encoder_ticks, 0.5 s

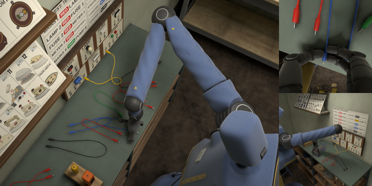R joints 104 38 -125 136 -63 -11 -102, 498 -178 2, 0 1 -100, 25 -97 -1, 6, tips 0 -16 158, 15 12 160, -15 13 159. Torso joints 679. Base. Camera 353 367 1489, 12 -47 -87, -92 -37 7
3230,2480,625,3596,1328,1924,887,6,0,-16,158,15,12,160,-15,13,159,679,0,0,2048

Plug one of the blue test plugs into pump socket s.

3231,2480,627,3598,1327,1927,889,0,0,-7,154,15,7,156,-15,5,157,678,0,0,2048
